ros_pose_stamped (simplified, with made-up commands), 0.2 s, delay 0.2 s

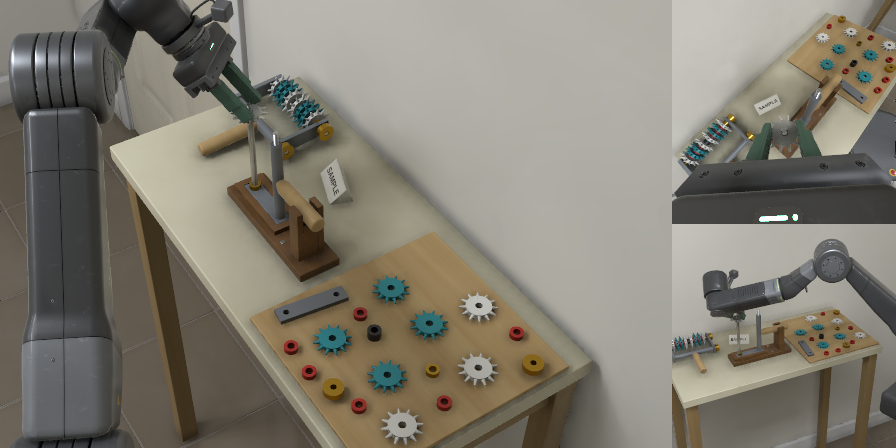R 675 290 191, 26 -58 -78, -91 -41 0, 34. Camera -207 -527 1102, 58 43 -70, 59 -80 0
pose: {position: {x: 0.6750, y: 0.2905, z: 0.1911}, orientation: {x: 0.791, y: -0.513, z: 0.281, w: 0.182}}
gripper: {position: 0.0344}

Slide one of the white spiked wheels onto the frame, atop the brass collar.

pose: {position: {x: 0.6752, y: 0.2901, z: 0.1312}, orientation: {x: 0.791, y: -0.513, z: 0.281, w: 0.182}}
gripper: {position: 0.0249}
